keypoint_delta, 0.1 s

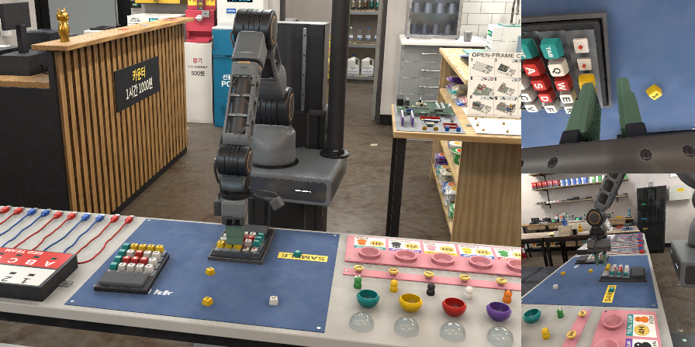R -57 584 1291, 0 100 0, -6 0 -100, 21. Base. Camera 651, 0 31 95, 100 0 0

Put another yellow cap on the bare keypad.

R470504471485499503517500498 B500500500
